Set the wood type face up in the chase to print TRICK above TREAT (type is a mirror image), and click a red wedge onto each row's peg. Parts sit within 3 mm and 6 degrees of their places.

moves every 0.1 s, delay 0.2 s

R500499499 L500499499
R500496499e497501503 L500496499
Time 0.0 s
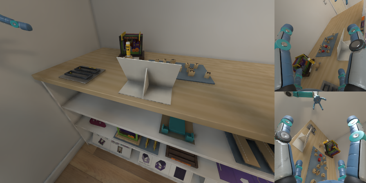C539 R586485289404507528528492596126t500427623i572500623m500572623r428500623e631520214 L437486317596507528528489405126t500573623i573500623m500427623r427500623e385530249 E505538

R500489499e492500507 L500489499e495488498
R500481500e489495510 L500481500e492478497
R499475500e490489511 L499475500e492474498
R500473499e492486510 L499473499e494474499
R500476499e493485508 L500476499e496476499
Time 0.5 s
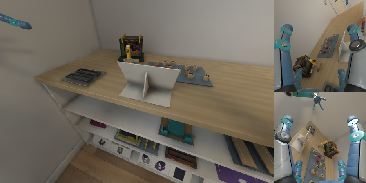C539 R586485289404507528528492596126t500427623i572500623m500572623r428500623e629524216 L437485317596507528528489405126t500573623i573500623m500427623r427500623e383530249 E505538

R500478499e494485506 L501478499e497477498
R500479500e494485505 L500479500e497478498
R500482500e493486504 L500482500e498479496
R500489499e491490502 L500489499e499484494
Re494497502 L500495499e499492496
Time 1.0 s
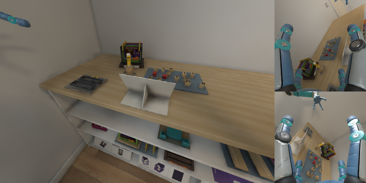C539 R586484289404507528528492596126t500427623i572500623m500572623r428500623e625527221 L437484317596507528528489405126t500573623i573500623m500427623r427500623e380528248 E505538

hold
hold
hold
hold
R499496499 L500496499
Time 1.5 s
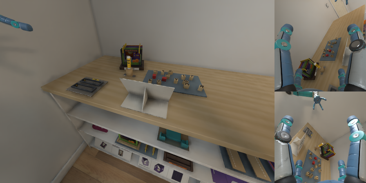C539 R586486289404507528528492596126t500427623i572500623m500572623r428500623e623529221 L437486317596507527528489405126t500573623i573500623m500427623r427500623e380527247 E505538

R499489500e496494504 L500489499e498490499
R500481500e494487506 L500481500e497480498
R500477499e494482505 L499478500e497476498
R500480499e495483503 L499480499e499478497
R500485499e496487502 L500485499e499484497
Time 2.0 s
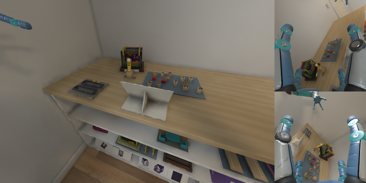C539 R586485289404507529528492596126t500427623i572500623m500572623r428500623e622530223 L437485317596507527528489405126t500573623i573500623m500427623r427500623e379527247 E505538

Re497495502
hold
hold
hold
hold
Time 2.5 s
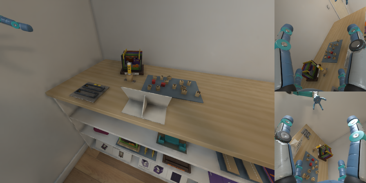C539 R586486289404507529528492596126t500427623i572500623m500572623r428500623e620531224 L437486317596507528528489405126t500573623i573500623m500427623r427500623e378526246 E505538

Ri501500500r499500500
Ri506500498r494500498
Ri512500494r488500494
Ri518500489r482500489
Ri516500489r484500489
Ri512500491r488500491
Ri507500494r493500494
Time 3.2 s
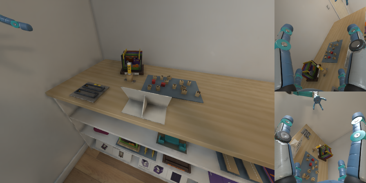C539 R586486289404507528528492596126t500427623i583500618m500572623r417500618e620531224 L437486317596507527528489405126t500573623i573500623m500427623r427500623e378526246 E505538

hold
hold
B498500500
B488500500
B473500500
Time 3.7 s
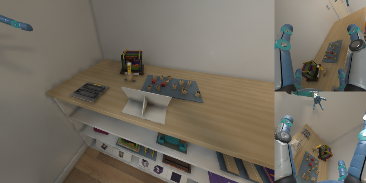C539 R586486289404507528528492596126t500427623i595500609m500572623r405500609e620531224 L437486317596507527528489405126t500573623i573500623m500427623r427500623e378526246 E505538

B461500501
B456500501
B461500501
B473500501
B487500502
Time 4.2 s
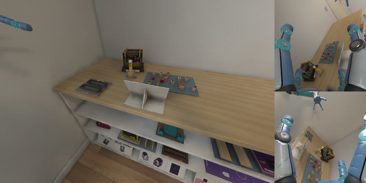C538 R586485289404507528528492596126t500427623i596500609m500572623r404500609e620531225 L437486317596507527528489405126t500573623i573500623m500427623r427500623e378526247 E505538

B497500506
B501500514
B503500522
R499498497 L499498496 B505501529
B507502535
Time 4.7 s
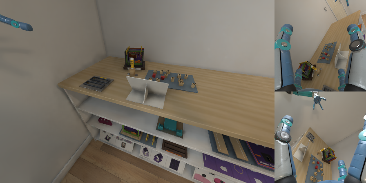C539 R586486289404507529528492596126t500427623i596500609m500572623r404500609e620530223 L437486317596507528528489405126t500573623i573500623m500427623r427500623e378526245 E505538

B509502543
R499500502 B510503550
R500499500 L500499499 B510504556
B511506557
R499499500500499500500 B512507560
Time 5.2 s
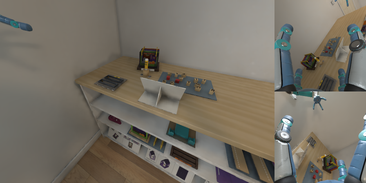C539 R585486289404507529528492596126t500427623i596500609m500572623r404500609e620531224 L437486317596507527528489405126t500573623i573500623m500427623r427500623e378526246 E505538

R499499501 L499499501 B513508563
B514510566
B515512567
L499499500 B516514566
B517516565
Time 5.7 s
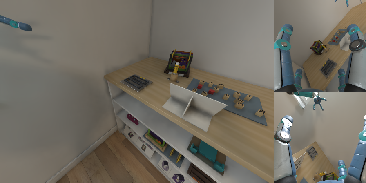C539 R585486289404506528527492596126t500427623i596500609m500572623r404500609e619531225 L436486317596507528528489405126t500573623i573500623m500427623r427500623e378526246 E505538

B517517566
R500499500 B516519566
B516521565
B515523563
B515525560
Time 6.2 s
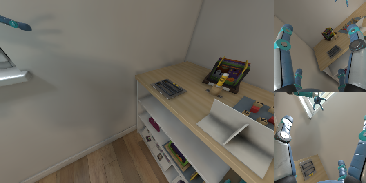C539 R585486289404507528527492596126t500427623i596500609m500572623r404500609e619530225 L436486317596507527528489405126t500573623i573500623m500427623r427500623e378526246 E505538

B514527559
B513529555
B512531550
B511532545
B509534539
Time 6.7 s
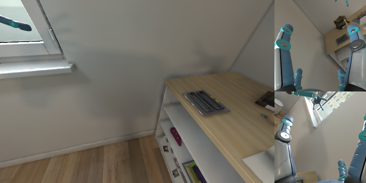C539 R585486289404506528527492596126t500427623i596500609m500572623r404500609e619531225 L436486317596507527528489405126t500573623i573500623m500427623r427500623e378526246 E505538

R500499499 B507536533
B506537526
L500499500 B505539519
B503540512
R500499499500501500500 B501541505
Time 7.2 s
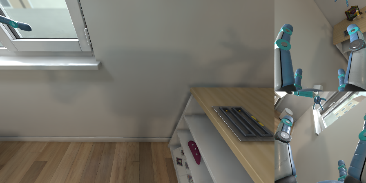C539 R585486289404507528527492596126t500427623i596500609m500572623r404500609e620531225 L436486317596507528528489405126t500573623i573500623m500427623r427500623e378526246 E505538

B499542498
B498542497
R500498497
hold
hold
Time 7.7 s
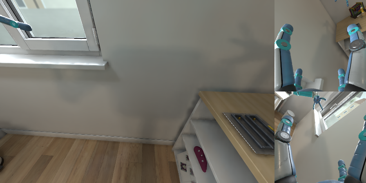C539 R585486289404507528528492596126t500427623i596500609m500572623r404500609e619531224 L436486317596507527528489405126t500573623i573500623m500427623r427500623e378526246 E505538

hold
hold
hold
hold
hold
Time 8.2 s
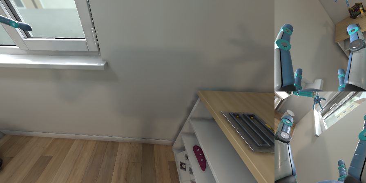C539 R585486289404507529528492596126t500427623i596500609m500572623r404500609e620531224 L436486317596507527528489405126t500573623i573500623m500427623r427500623e378526246 E505538

hold
hold
B500500500 E493499
E472494
E441488
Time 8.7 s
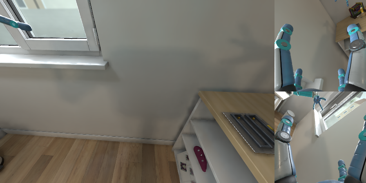C539 R585486289404507528528492596126t500427623i596500609m500572623r404500609e620531224 L436486317596507528528489405126t500573623i573500623m500427623r427500623e378526246 E505538

E407481
E379476
L500499499 E361472
E355470
E361472
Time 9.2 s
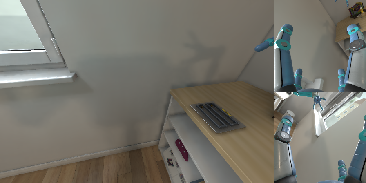C535 R561487313400507495495492600126t500427623i596500609m500572623r404500609e614532263 L411487290581507558558489419126t500573623i573500623m500427623r427500623e380527204 E486534

E380476
E410482
E446489
hold
hold
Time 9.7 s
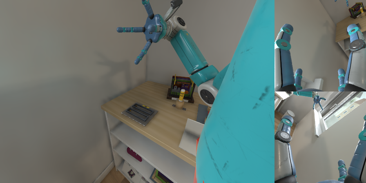C527 R492490331427507432432492573126t500427623i596500609m500572623r404500609e566535327 L392491217525507596596489476126t500573623i573500623m500427623r427500623e424530131 E446526

hold
hold
hold
hold
R512501505502501495500t500504500m500496500
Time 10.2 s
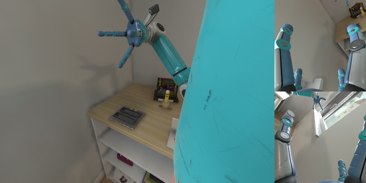C526 R483491329433507426426492566126t500427623i596500609m500572623r404500609e556536332 L394491207517507598598489484126t500573623i573500623m500427623r427500623e433531124 E441525

R525503512504503490500t500512500m500488500
R536505517507506486500t500512500 L501498500
R542506520510508484500t500510499m500490499
R546507522514512483500t500507500m500490500e552473503
R548508522516515484500t500505500m500489500e558471495
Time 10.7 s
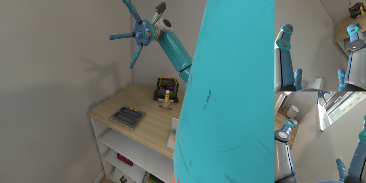C526 R492493334431520430428497570111t500438624i596500609m500562624r404500609e565531335 L393491207517507598598489484126t500573623i573500623m500427623r427500623e433531124 E441525

R550509520518518487500t500505500m500488500e554478484
R550510518520520490500t500506500m500489500e553483472
R550512517521522492500t500507500m500489500e546493462
R550514515522523494500t500508500m500488500e533507454
R550516513522524497500t500508500m500488500
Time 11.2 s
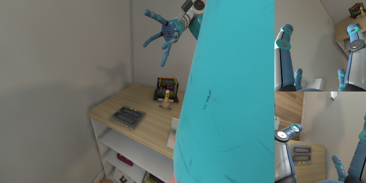C526 R517499347425555464451489587086t500447623i596500609m500547623r404500609e594519329 L393491207517507598598489484126t500573623i573500623m500427623r427500623e433530124 E441525

R550517512521524498500t500508500m500488500
R550518511519523498500t500509500m500494500
R550519509518522499500t500512500m500494500
R549521508515521499500t500512500
R549522507512520498500t500503499m500492498
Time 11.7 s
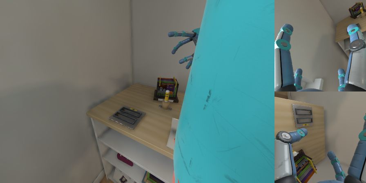C526 R544508356426563523489456589058t500459623i596500609m500531623r404500609e605528301 L393491207517507598598489484126t500573623i573500623m500427623r427500623e433531124 E441525

R549522506507518496500t500512496i497500502m500480492r503500502
R549522505503517495500t500504499i501500500m500495499r499500500
R548522505498515494500t500511497i498500502m500489496r502500502
R548522504494514493500t500498502i502500499m500511504r498500499e503497488
R548522503489514492500t500497502
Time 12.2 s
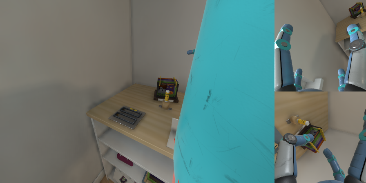C526 R571520361444559558517439577029t500475621i595500610m500517619r405500610e600536277 L393491207517507598598489484126t500573623i573500623m500427623r427500623e433531124 E441525

R548523502485514492500
R547523500481513492500
R547524499478513492500e521480510
R547524498476513492500e525472511
R546525496475512492500e528466510
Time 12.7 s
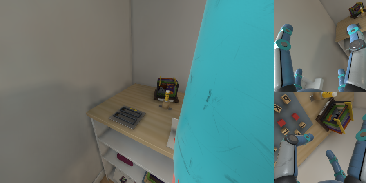C526 R598533362468578554529453584041t500473623i597500608m500527623r403500608e607530274 L393491207517507598598489484126t500573623i573500623m500427623r427500623e433531124 E441525

R546526494475513493500
R545527494477513494500
R544528494479513494500
R542528494482513494500e505489521
R535527495488512495500e501496518
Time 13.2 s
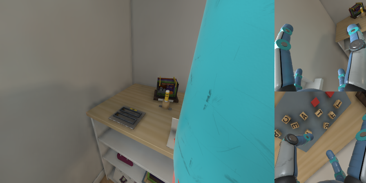C526 R624548360489597519546488588041t500473623i596500608m500528623r404500608e618516282 L393491207517507598598489484126t500573623i573500623m500427623r427500623e433531124 E441525

R526525496493510496500e498501511
R516522497497507496500e497505506
R507519499499505497500
R501512500
R500503500500501499500
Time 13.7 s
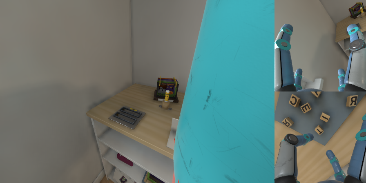C526 R641562357499600500562501578041t500473623i596500608m500528623r404500608e619514289 L393491207517507598598489484126t500573623i573500623m500427623r427500623e433531124 E441525

hold
hold
hold
hold
R500498500
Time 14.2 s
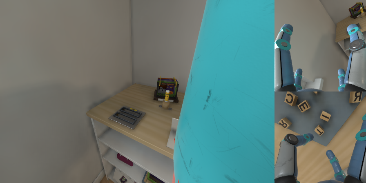C526 R641566357500600500564500576041t500473623i596500608m500528623r404500608e618515289 L393491207517507598598489484126t500573623i573500623m500427623r427500623e433531124 E441525

hold
R500498500
hold
hold
R501505500t500501500m500499500
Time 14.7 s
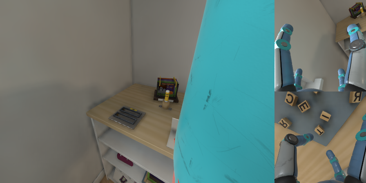C526 R641565357500600500564500576041t500473623i596500608m500528623r404500608e618515289 L393491207517507598598489484126t500573623i573500623m500427623r427500623e433531124 E441525

R501513499t500506498i499500501m500491497r501500501
R501519498t500503500i499500500m500497500r501500500
R501522499500501500500t500507497i499500501m500489496r501500501
R500524500t500499501i501500499m500502501r499500499e492511503
R500524500e492512504
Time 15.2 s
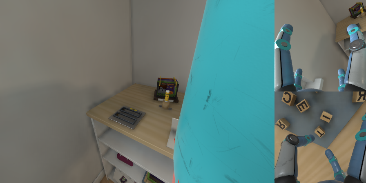C526 R642570357500600500564500576033t500476622i596500609m500523622r404500609e617516289 L393491207517507598598489484126t500573623i573500623m500427623r427500623e433531124 E441525

R499522500e493509503
R500518499e495507503
R500513500
R500509500
R500504500
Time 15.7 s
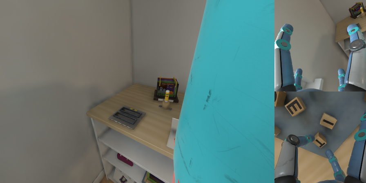C526 R642583357500600500565500576035t500476623i595500610m500524623r405500610e614521291 L393491207517507598598489484126t500573623i573500623m500427623r427500623e433531124 E441525

hold
hold
R500499500
Rt500504500m500496500
Rt500505500
Rt500505500m500496500
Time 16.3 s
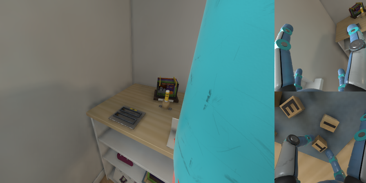C526 R642585357500600500565500576035t500476623i595500610m500524623r405500610e613522291 L393491207517507598598489484126t500573623i573500623m500427623r427500623e433531124 E441525

Rt500505500m500495500
Rt500505500
Rt500505500m500495500
Rt500502499i501500499m500497499r499500499
Rt500502498i499500500m500495498r501500500
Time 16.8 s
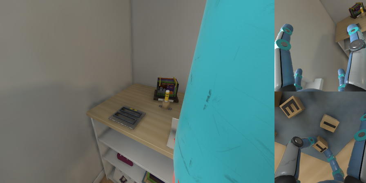C526 R642585357500600500565500576023t500483624i595500610m500519623r405500610e613522291 L393491207517507598598489484126t500573623i573500623m500427623r427500623e433531124 E441525

R500497500i498500501r502500501
R499487500i498500501m500496498r502500501
R496475500502500500500t500503499
R484471501510499498500e500503473
R470473500520497497500e491515456
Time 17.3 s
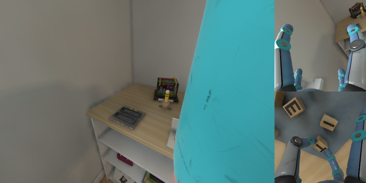C526 R641582357500600500565500576023t500482623i590500614m500519623r410500614e614521291 L393491207517507598598489484126t500573623i573500623m500427623r427500623e433531124 E441525

R460477499529497499500e480523444
R454481499534496503500e469527442
R450485501534495507500e461527448
R449487502531494511500e459524458
R449488502524493514500e466518472
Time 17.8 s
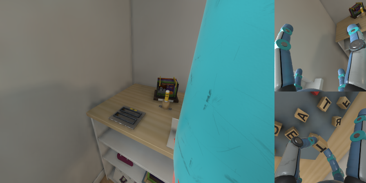C526 R622569357499590545561466571023t500483623i589500615m500519623r411500615e607529268 L393491207516507598598489484126t500573623i573500623m500427623r427500623e433531124 E441525

R450490502515493515500e476512484
R449491503503492514500e489507499
R448491504493491511500e501504512
R447492505482491505500e513501528
R447493505474492498500e519499546
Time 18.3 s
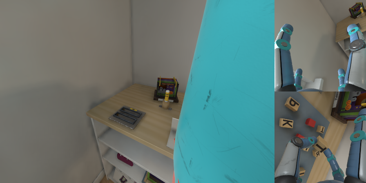C526 R594563359472571565562462569023t500482623i589500615m500519623r411500615e592537255 L393491207517507598598489484126t500573623i573500623m500427623r427500623e433531124 E441525

R447494505470494490500e519498564
R448494506469495483500e519491579
R447495506472496479500e517480590
R448496505476497478500e507472593
R449498504485498483500e496473579
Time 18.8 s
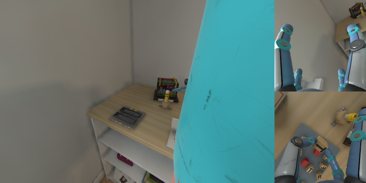C526 R565561360479596520550493586023t500483623i588500615m500519623r411500615e600536282 L393491207516507598598489484126t500573623i573500623m500427623r427500623e433531124 E441525

R448499504493499491500e489476562
R447501502498500497500e485479550
R447502502e480481545
R448505503e475482542
R448507503e468490536
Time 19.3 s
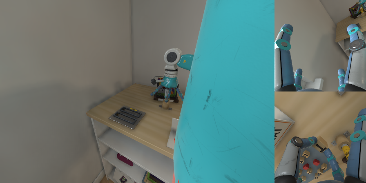C526 R537562361501600501547499588023t500483623i588500615m500519623r411500615e598523321 L393491207516507598598489484126t500573623i573500623m500427623r427500623e433531124 E441525

R449508503e462501527
R452508503e461501524
R458509502e465502518
R466509501500500500500e469507510
R476511500
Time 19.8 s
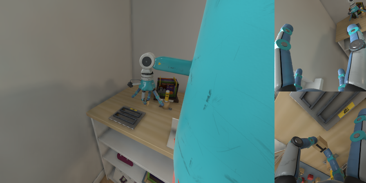C526 R510567362500600500547500588023t500483623i588500615m500519623r411500615e580519339 L393491207516507598598489484126t500573623i573500623m500427623r427500623e433531124 E441525

R487511501
R495507500
hold
hold
hold
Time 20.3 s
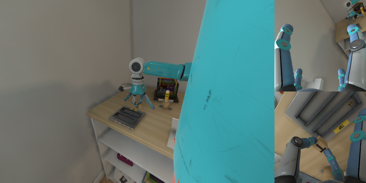C526 R500572362500600500547500588023t500483623i588500615m500519623r411500615e569522342 L393491207516507598598489484126t500573623i573500623m500427623r427500623e433531124 E441525

R499505500
R497511500
R496515500500499500500
R497516500
R499515501
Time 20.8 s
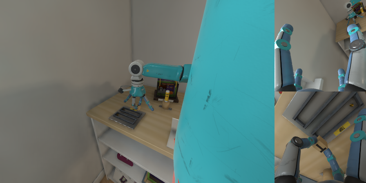C526 R499576362500600500547500588023t500483623i588500615m500519623r411500615e569523341 L393491207517507598598489484126t500573623i573500623m500427623r427500623e433531124 E441525

R500514500
R501512500
R501509500
R502506499
R502503499e501504496
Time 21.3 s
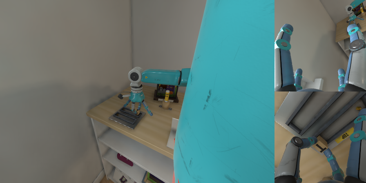C526 R499584363500600500547500589023t500483623i588500615m500519623r411500615e567525340 L393491207517507598598489484126t500573623i573500623m500427623r427500623e433531124 E441525

R502501499
hold
hold
hold
Rt500501499i502500499m500498499r498500499
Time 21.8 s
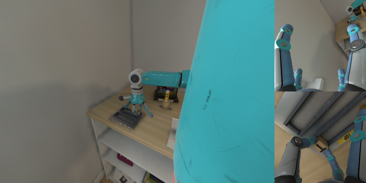C526 R499586362500600500547500588023t500483623i588500615m500519623r411500615e567526339 L393491207517507598598489484126t500573623i573500623m500427623r427500623e433531124 E441525

Rt500499500i501500500m500499500r499500500
Rt500498500m500502500
R501496500t500497500m500503500
R501485500t500496500m500504500
R504474500500501502500t500495500i503500498m500504500r497500498
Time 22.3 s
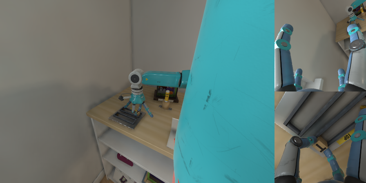C526 R499585362500600500547500588025t500481623i588500615m500520623r412500615e567526339 L393491207517507598598489484126t500573623i573500623m500427623r427500623e433531124 E441525

R513467501501504508500i505500496r495500496
R525465502502507514500m500502500r493500494e545489488
R535464502503509521500i505500496r495500496e560490473
R541466502505510526500i505500496r496500496e567493456
R544468503507510529500
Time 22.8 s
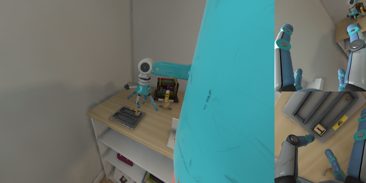C526 R506570363485599502553506585035t500475623i592500613m500524623r408500612e578522338 L393491207517507598598489484126t500573623i573500623m500427623r427500623e433531124 E441525

R546471504508510530500r499500499
R549475504510510528500i501500499
R551479505512511525500r498500498
R552483505513512520500r497500497e517506428
R553487505513513515500r497500497
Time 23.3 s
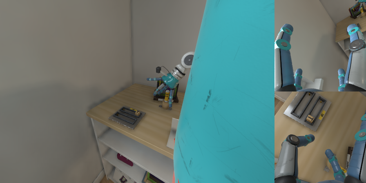C526 R529554366441577522560524576035t500475623i595500609m500524623r406500611e610519307 L393491207517507598598489484126t500573623i573500623m500427623r427500623e433531124 E441525

R553491505512514508500i502500498
R553495505511514502500
R553498505507514497500
R552501505503514492500e499499478
R551504506497514487500e498502489
